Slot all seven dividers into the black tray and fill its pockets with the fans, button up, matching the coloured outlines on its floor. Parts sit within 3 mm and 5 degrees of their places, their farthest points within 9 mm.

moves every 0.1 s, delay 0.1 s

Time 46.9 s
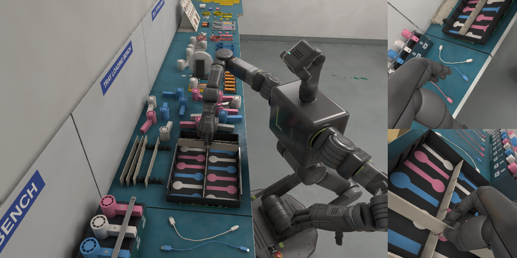C540 R519718486496600493486493401000t515540624i524552626m504553625r490543556l478542551e541661588 L588676349500600500583500444096t515512623i521394624m504394625r487393622l472396602e669670348

hold
hold
hold
R499495501
R499489501
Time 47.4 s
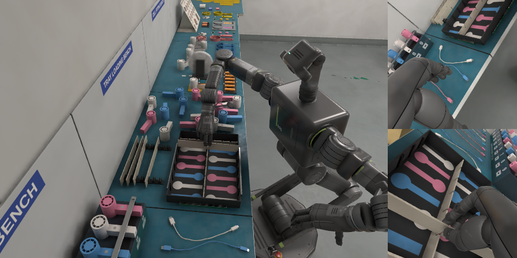C540 R518717486499600493486493401000t515540624i524552626m504553625r490543556l478542551e541661588 L588676349500600500583500444096t515512623i521394624m504394625r487393622l472396602e669670348

R499485500i496485494
R499486500500500501500
R499490501
hold
hold
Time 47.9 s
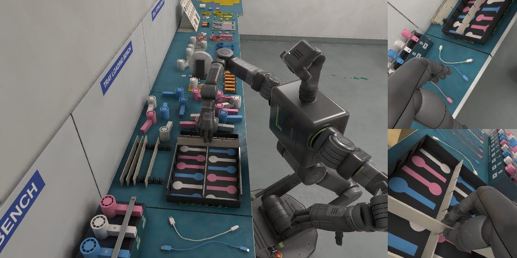C540 R518713486498600493486492401000t515540624i525551626m504553625r490543556l478542551e542660588 L588676349500600500583500444096t515512623i521394624m504394625r487393622l472396602e669670348

hold
R500499500501502502500
R500499499502504503500
R500500499502504502500i494485493
R499502500
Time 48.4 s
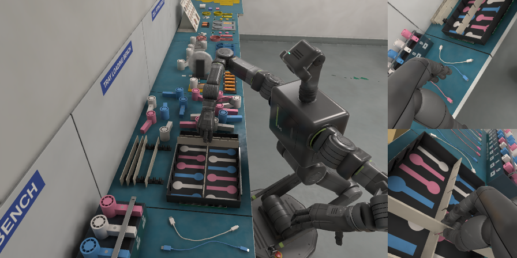C540 R518713485495600495483494402000t515540624i525551626m504553625r490543556l478542551e541659587 L588676349500600500583500444096t515512623i521394624m504394625r487393622l472396602e669670348

R499504501
R500505501
R500506501500500501500e500498500
R501507500
R502505500
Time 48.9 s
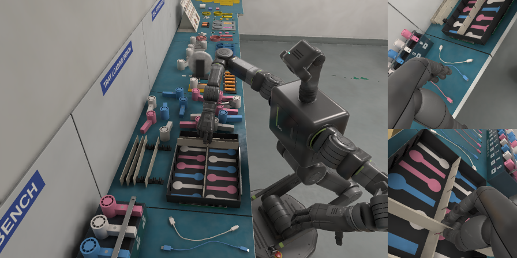C540 R518716485494600495482494402000t515539624i525550626m504553625r490543556l478542551e541659587 L588676349500600500583500444096t515512623i521394624m504394625r487393622l472396602e669670348

R502503500
R501503501500500498500
R500504501500500497500
R499505501499500496500
R498506501499500496500
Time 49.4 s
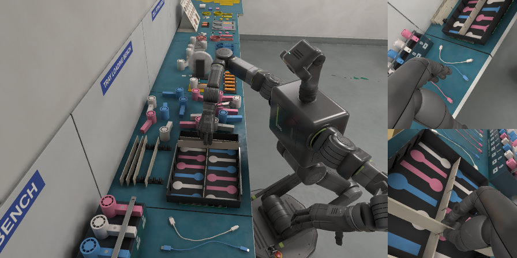C540 R518717485497600494482494402000t514540624i525550625m504553625r490543556l478542551e541660587 L589676349500600500583500444096t515512623i521394624m504394625r487393622l472396602e669670348

R498507502500500497500
hold
hold
R499500501
R499494501500500500500
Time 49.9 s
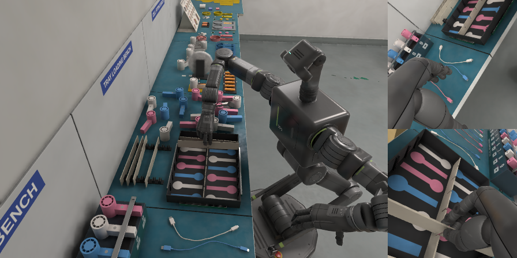C540 R518717485499600494482494402000t514539624i525550625m504553625r490543556l478542551e540660587 L589677349500600500583501444096t515512623i521394624m504394625r487393622l472396602e669670348

R499490501499502503500t505526488i494485493
R499486501498503505500
R501490501498503504500
hold
hold
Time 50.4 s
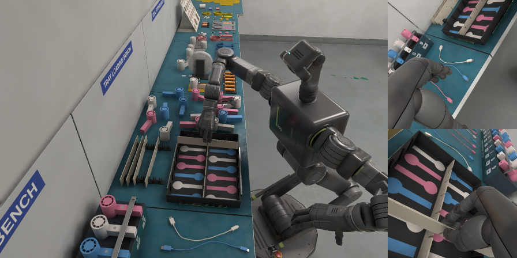C540 R518713485494600492479491403000t514540624i524550626m504553625r490543556l478542551e543659588 L589676349500600500583500444096t515512623i521394624m504394625r487393622l472396602e669670348

hold
hold
R499499500
R499500500501499500500
R499502500502499500500
R500504500502499500500
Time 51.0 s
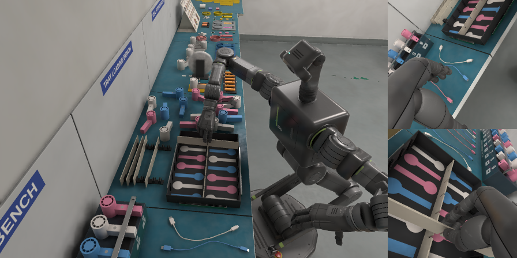C540 R518713485494600493479492402000t514540624i524550626m504553625r490543556l478542551e542659588 L588676349500600500583500444096t515512623i521394624m504394625r487393622l472396602e669670348

R500505501
R500505501
R500507501500500501500
R501507500
R503505500
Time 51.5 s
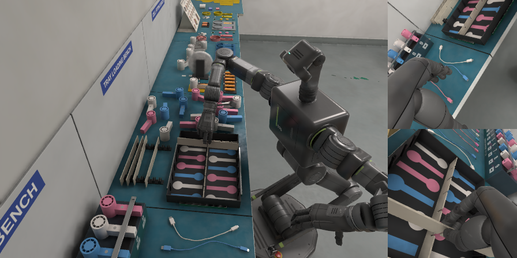C540 R518716485493600495480493402000t514540624i524550626m504553625r490543556l478542551e541660587 L588676349500600500583500444096t515512623i521394624m504394625r487393622l472396602e669670348

R502502500500500499500
R500503501500500497500
R499504501500500496500
R498505500500500496500t506527487i495485493m501488494
R499503500499500497500
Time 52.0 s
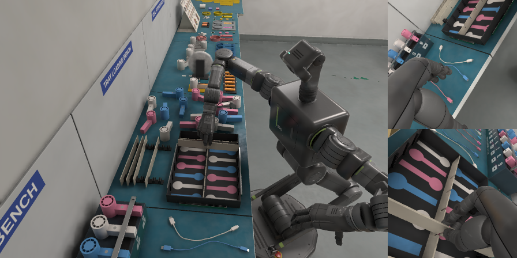C540 R518718485497600495480494402000t514540624i524550626m504553625r490543556l478542551e540661587 L588676349500600500583500444096t515512623i521394624m504394625r487393622l472396602e669670348

hold
R501501501i494484492m499491495
hold
hold
Ri499487494
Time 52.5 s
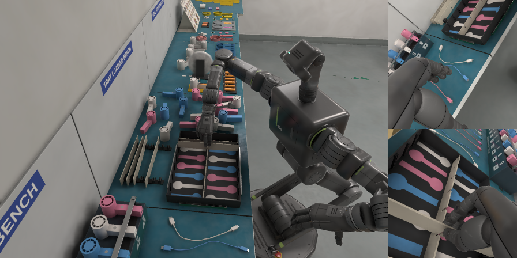C540 R519719485499600494480494402000t514540624i520551626m507553625r490543556l478542551e541661587 L588676349500600500583500444096t515512623i521394624m504394625r487393622l472396602e669670348

hold
R498502502499500500500
R499504502497500500500i496484493
R499510502
R500515501
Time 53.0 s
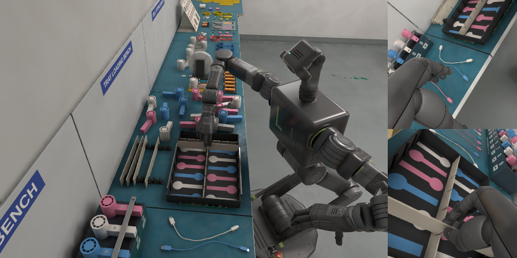C540 R518720485499600491480491403000t515541624i524552626m507554625r490543556l478542551e542662588 L589676349500600500583500444096t515512623i521394624m504394625r487393622l472396602e669670348

R500512501
R499506501
hold
hold
hold
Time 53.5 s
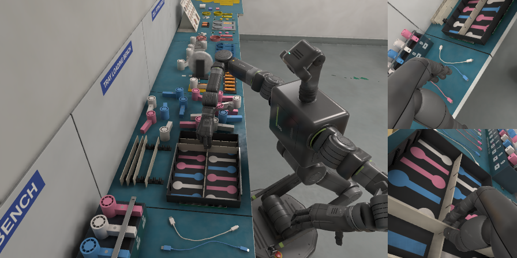C540 R518723486499600491480491402000t515541624i523552626m507554625r490543556l478542551e541663588 L588676349500600500583500444096t515512623i521394624m504394625r487393622l472396602e669670348

hold
Rt503513495i498492497m499494497
R499500500t499500500i500499500m500499500
R499498500t500499500i500501500m500501500
R499495501t500499500i500502500m500502500
R499489501t500499500i500502500m500502500
R500484501501499500500t500498500i500503500m500503500e501491501
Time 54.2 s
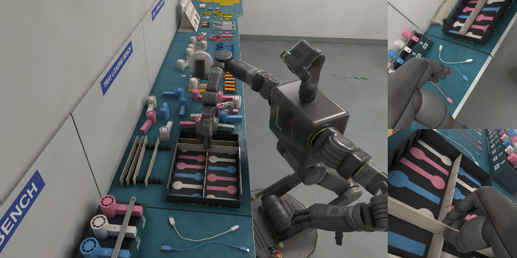C540 R518720486499600491480491402003t514538624i524554626m507556625r490543556l478542551e541662588 L588676349500600500583500444096t515512623i521394624m504394625r487393622l472396602e669670348

R500487505508494499500t501494500i500508500m500505500r500498504l501498502
R500494509515489499500t501496500i500507499m499504500r500499503l501498503
R500500507512491499500i500504499r500498507l501498506
R500504503t500499500r500499504
R499509501
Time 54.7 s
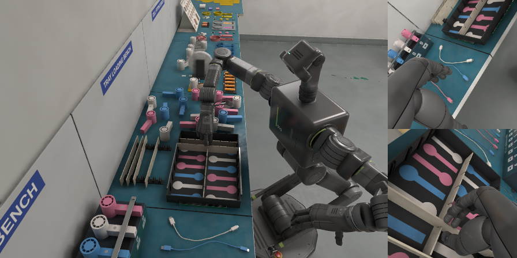C540 R518719488500600506490506401012t515534624i524561625m506561626r490541562l479539556e538658584 L588677349500600500583500444096t515512623i521394624m504394625r487393622l472396602e668670348

R499512501r500500502l500500502
R500515502r500500502l500500502
R500516501r500500502
R500515501r500500502l500500501
R500513501i500501501r500500502
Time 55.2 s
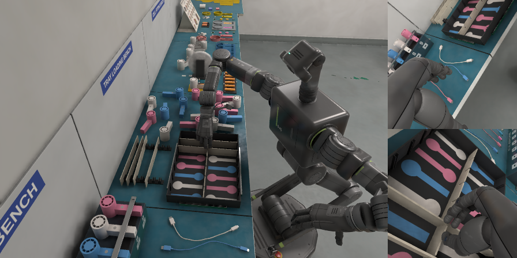C540 R518724488500600505490505401011t515533624i523558624m506559624r490540565l478539559e537660584 L588676349500600500583501444096t515512623i521394624m504394625r487393622l472396602e668670348

R500510502m500502501
R500510503i501504502
Ri501505502m500504501
Ri501506503m500504502
Ri501507503
R500506503i501504501m500502501
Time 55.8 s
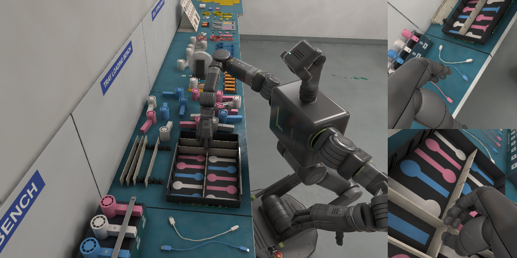C540 R518724488500600504490504401012t515533624i523556625m506562626r490540566l478539559e537660584 L589677349500600500583501444096t515512623i521394624m504394625r487393622l472396602e668670348

R500498504t501507498i500501500m500496498r500500499
R493487501502504500500t502515495i500496498m500491496r500500497l501500498
R481475496501512501500t502523492i498490497m500488495e497487497
R466474491499523503500t502519493i498491497m499491496r500500497l501501497e493484491
R453485487499533504500t501510496i499494498m499496498r500500497
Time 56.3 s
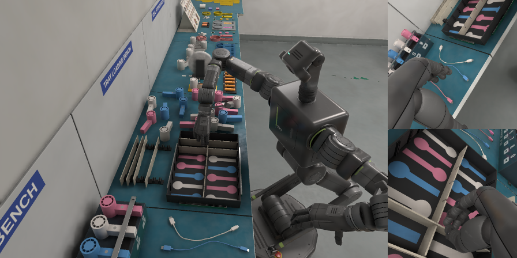C540 R511717487500600505474505403000t516547620i522555624m506553622r490540563l479539557e536656582 L588676349500600500583500444096t515512623i521394624m504394625r487393622l472396602e668670348

R444496485498539504500t499489504i501504501m500505503r500500503l500500503
R440500483498541504500t500492503i501502501m501503502r500500502l500499502
R441500483497541505500t499490504m501504503l500500502
R441500483497542505500r500500502l500500501e473496459
R441499484496542505500e474496454
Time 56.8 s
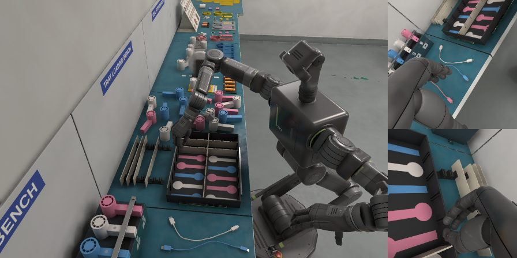C540 R482716478496600503418499443006t515537624i523557625m506557625r490540565l479539559e524654567 L588676349500600500583500444096t515512623i521394624m504394625r487393622l472396602e668670348

R440499484496541505500e475499449
R442502484496540504500e477504446
R446506485496538504500e480507444
R459512489497530503500
R477517495499517502500
